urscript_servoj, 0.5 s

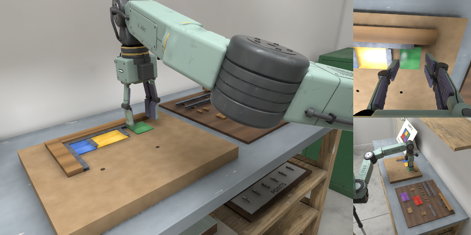R joints -73 104 79 82 78 102 -14, 710 291 69, 1 0 -100, 5 -100 0, 54. Torso joints 597. Base. Camera 174 593 313, 73 -57 -39, -62 -78 -3
servoj([-1.2823, 1.8134, 1.3783, 1.4256, 1.3535, 1.7847, -0.2407])
rq_move(140)
set_torso([0.597])
set_base([0.000, 0.000, 0.0000])

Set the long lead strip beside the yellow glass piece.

servoj([-1.3043, 1.8700, 1.3392, 1.6145, 1.3518, 1.6847, -0.7259])
